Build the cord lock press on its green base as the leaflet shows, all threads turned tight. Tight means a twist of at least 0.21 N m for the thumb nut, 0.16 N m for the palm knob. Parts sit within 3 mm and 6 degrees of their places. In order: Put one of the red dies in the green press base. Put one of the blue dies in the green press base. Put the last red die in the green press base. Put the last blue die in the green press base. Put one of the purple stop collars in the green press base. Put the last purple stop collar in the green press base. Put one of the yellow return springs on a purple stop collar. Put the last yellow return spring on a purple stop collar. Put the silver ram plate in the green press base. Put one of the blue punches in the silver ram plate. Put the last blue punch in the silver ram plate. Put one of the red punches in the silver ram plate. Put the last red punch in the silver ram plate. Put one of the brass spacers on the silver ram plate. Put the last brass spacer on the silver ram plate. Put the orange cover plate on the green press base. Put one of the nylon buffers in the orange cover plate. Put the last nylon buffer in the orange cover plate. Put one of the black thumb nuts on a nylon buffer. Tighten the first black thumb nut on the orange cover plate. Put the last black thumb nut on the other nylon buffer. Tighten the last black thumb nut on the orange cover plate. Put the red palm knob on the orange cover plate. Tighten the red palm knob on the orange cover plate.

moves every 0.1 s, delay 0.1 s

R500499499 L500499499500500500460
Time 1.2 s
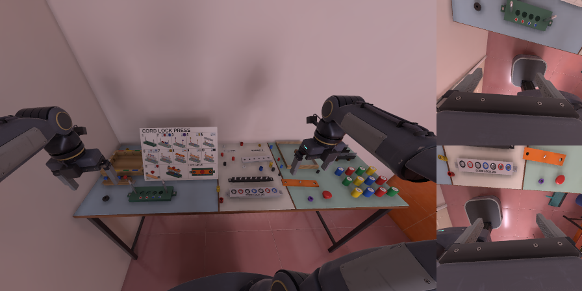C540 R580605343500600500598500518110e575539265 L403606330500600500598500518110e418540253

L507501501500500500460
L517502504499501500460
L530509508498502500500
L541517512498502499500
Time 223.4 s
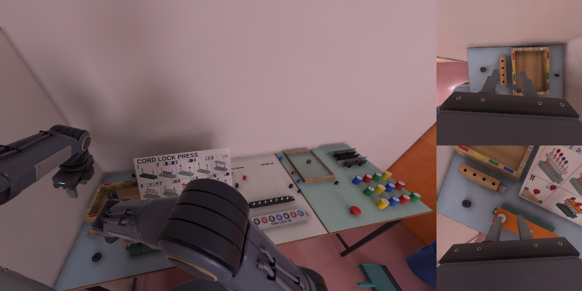C540 R426649316475593529576500565032e500550275 L380620332461592499498500600044e423540261

R550492524 L504545470499517489500
R550494523 L503545470498517489500
R551496524 L504547469497518489500
R551496523 L504546470497517490500
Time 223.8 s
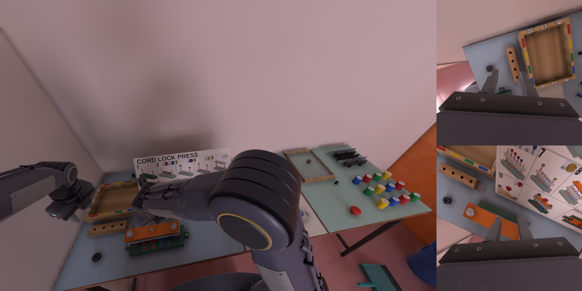C540 R446645326475592529576500565032e515543280 L382639320477597505522500597044e419540255

R551496524 L504548469496517490500
R550496523 L503547470496517491500
R551497524 L503544472496515492500
R550498523 L503537477497512493500
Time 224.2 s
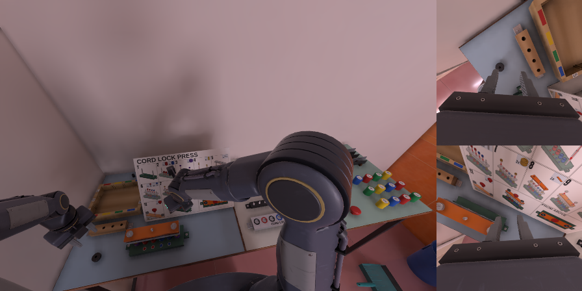C540 R467644336475592529576500565032e530539284 L382659308492600504545500589044e414543260

R550500523 L502528484497509495500
R550501523 L501520490498506497500
R543503520 L501509496
R536505517
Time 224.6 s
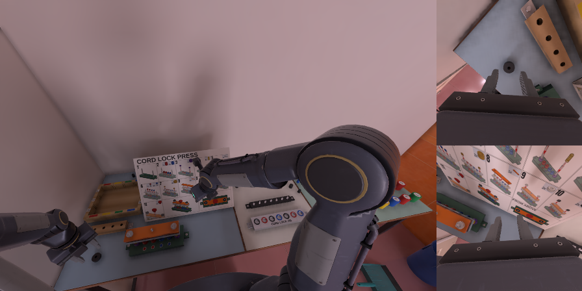C540 R487644345475592529576500565032e545539288 L383672301500600500557500582044e408548266

R525507511
R516507506
R508504503
hold
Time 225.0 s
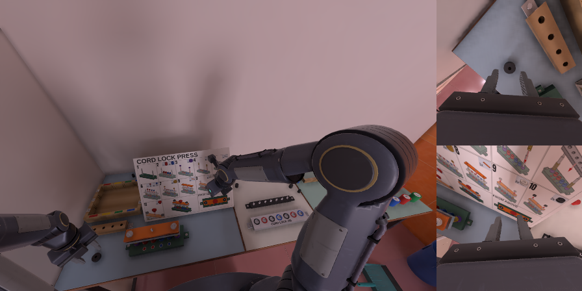C540 R498647351475593529576500565032e551540290 L383673300500600500557500582044e408548266

hold
hold
hold
L501508500
L501517500
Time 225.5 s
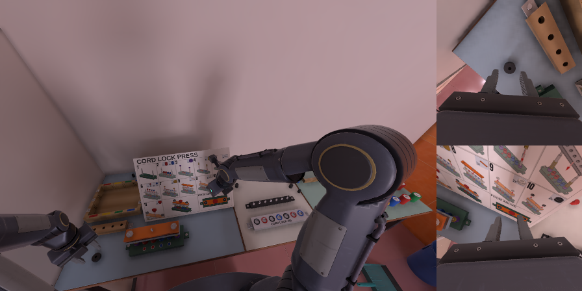C540 R499647351476593529576500565032e551540291 L383673300500600500557500582044e408548266

L501522500
L501520499
L501514499
L501508499
